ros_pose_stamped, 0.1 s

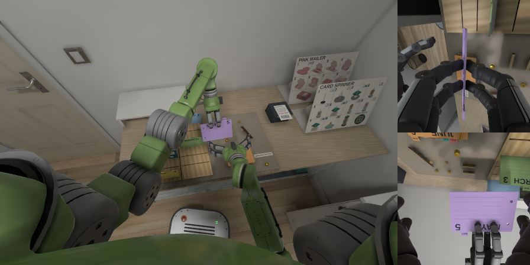R 451 -99 203, 79 10 -60, -23 96 -14, 126, tips 18 -91 135, 18 91 136, -18 90 136, -18 -91 136. L 523 -26 230, -40 -21 -89, 89 15 -43, 0, tips 18 6 145, 18 -6 145, -18 -5 146, -18 7 146. Base. Camera 100 6 854, 51 5 -86, 10 -99 0
right_pose: {position: {x: 0.4513, y: -0.0990, z: 0.2033}, orientation: {x: -0.135, y: 0.884, z: -0.010, w: 0.447}}
right_gripper: {position: 0.1261}
right_thumb: {thumb_x: 0.0185, thumb_y: -0.0909, thumb_z: 0.1352}
right_index: {index_x: 0.0184, index_y: 0.0907, index_z: 0.1355}
right_middle: {middle_x: -0.0184, middle_y: 0.0905, middle_z: 0.1358}
right_ring: {ring_x: -0.0184, ring_y: -0.0907, ring_z: 0.1357}
left_pose: {position: {x: 0.5231, y: -0.0263, z: 0.2299}, orientation: {x: -0.616, y: -0.753, z: 0.213, w: 0.091}}
left_gripper: {position: 0.0000}
left_thumb: {thumb_x: 0.0184, thumb_y: 0.0064, thumb_z: 0.1455}
left_index: {index_x: 0.0184, index_y: -0.0056, index_z: 0.1455}
left_middle: {middle_x: -0.0184, middle_y: -0.0055, middle_z: 0.1457}
left_ring: {ring_x: -0.0184, ring_y: 0.0066, ring_z: 0.1456}
base: {forward: 0.0000, left: 0.0000, turn_left: 0.000}

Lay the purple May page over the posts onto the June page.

right_pose: {position: {x: 0.4543, y: -0.0810, z: 0.2169}, orientation: {x: -0.136, y: 0.860, z: -0.010, w: 0.492}}
right_thumb: {thumb_x: 0.0185, thumb_y: -0.0904, thumb_z: 0.1352}
right_index: {index_x: 0.0184, index_y: 0.0908, index_z: 0.1353}
right_middle: {middle_x: -0.0184, middle_y: 0.0905, middle_z: 0.1355}
right_ring: {ring_x: -0.0184, ring_y: -0.0907, ring_z: 0.1356}
left_pose: {position: {x: 0.5103, y: -0.0578, z: 0.2287}, orientation: {x: -0.615, y: -0.743, z: 0.245, w: 0.105}}
left_gripper: {position: 0.0005}
left_thumb: {thumb_x: 0.0184, thumb_y: -0.0142, thumb_z: 0.1333}
left_index: {index_x: 0.0184, index_y: 0.0242, index_z: 0.1257}
left_middle: {middle_x: -0.0184, middle_y: 0.0252, middle_z: 0.1258}
left_ring: {ring_x: -0.0184, ring_y: -0.0240, ring_z: 0.1258}
base: {forward: 0.0001, left: 0.0002, turn_left: 0.000}
